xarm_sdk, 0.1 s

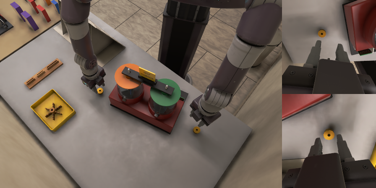R 400 -318 858, -1 0 -100, 93 -37 -1, 39. L 461 144 938, -1 0 -100, -64 -77 1, 39. Base. Camera 756 -5 1667, -42 -12 -90, -27 96 0
right.set_servo_cartesian([400.3, -318.1, 858.0, -179.4, 0.1, 68.1])
right.set_gripper_position(349)
left.set_servo_cartesian([461.2, 143.8, 938.4, 179.4, 0.3, -40.0])
left.set_gripper_position(352)
base.move(0.0, 0.0, 0.0)

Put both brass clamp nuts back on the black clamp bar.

right.set_servo_cartesian([400.3, -318.3, 857.9, -179.4, 0.0, 68.1])
left.set_servo_cartesian([465.5, 161.5, 889.6, 179.8, -0.2, -32.5])
base.move(-0.1, 0.1, 0.0)
